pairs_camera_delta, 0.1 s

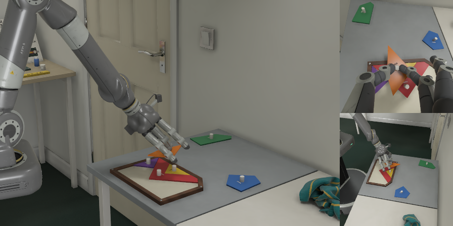R -17 108 1924, 57 68 45, 47 17 -86, 8, tips 0 -15 175, 30 95 176, 0 17 178, -30 95 176. Camera 812, 0 -95 -32

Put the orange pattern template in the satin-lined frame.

position x=-5 y=+6 z=-13 rotation rx=-0.2 ry=+5.8 rz=+1.7 grip=-8 thumb thumb_x=+0 thumb_y=+21 thumb_z=-10 index index_x=+0 index_y=+0 index_z=+0 middle middle_x=+0 middle_y=-33 middle_z=-17 ring ring_x=+0 ring_y=+0 ring_z=+0
